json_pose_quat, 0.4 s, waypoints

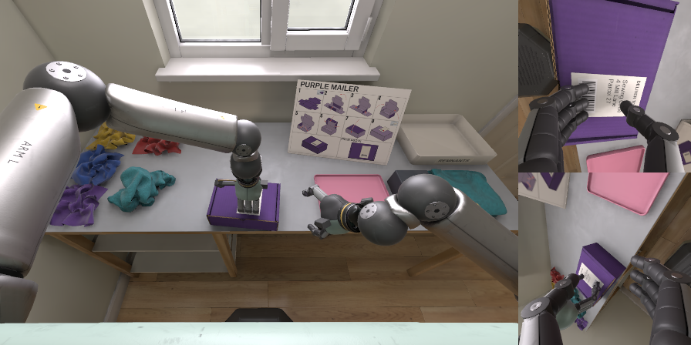R 423 -150 937, 55 28 -79, -70 -36 -61, 75, tips 0 -47 145, 23 45 147, 0 45 147, -23 45 147. L 507 27 855, 17 -1 -98, 98 -8 17, 45, tips 0 32 145, 23 -31 147, 0 -31 147, -23 -31 147. Base. Head 0 52. Camera 129 -1 1481, 61 0 -79, 0 -100 0
{"right": {"position": [0.423, -0.150, 0.937], "rotation": [0.278, -0.807, 0.493, -0.169], "gripper": 0.075, "thumb": [0.000, -0.047, 0.145], "index": [0.023, 0.045, 0.147], "middle": [0.000, 0.045, 0.147], "ring": [-0.023, 0.045, 0.147]}, "left": {"position": [0.507, 0.027, 0.855], "rotation": [0.064, 0.734, 0.673, 0.059], "gripper": 0.045, "thumb": [0.000, 0.032, 0.145], "index": [0.023, -0.031, 0.147], "middle": [0.000, -0.031, 0.147], "ring": [-0.023, -0.031, 0.147]}, "base": [0.000, 0.000, 0.000], "head": [-0.001, 0.908]}

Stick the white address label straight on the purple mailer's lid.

{"right": {"rotation": [0.278, -0.807, 0.494, -0.169], "index": [0.023, 0.046, 0.147], "middle": [0.000, 0.046, 0.147], "ring": [-0.023, 0.046, 0.147]}, "left": {"position": [0.507, 0.026, 0.843], "rotation": [0.064, 0.734, 0.673, 0.060], "thumb": [0.000, 0.033, 0.145], "index": [0.023, -0.031, 0.146], "middle": [0.000, -0.030, 0.147]}, "head": [-0.003, 0.906]}
